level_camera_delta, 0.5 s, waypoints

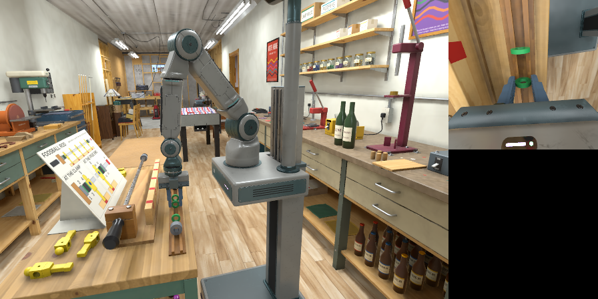R -200 438 891, -1 100 -1, 98 1 20, 29. Base. Camera 457, -1 25 97, 100 3 0

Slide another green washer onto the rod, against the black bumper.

R487451526500501499471
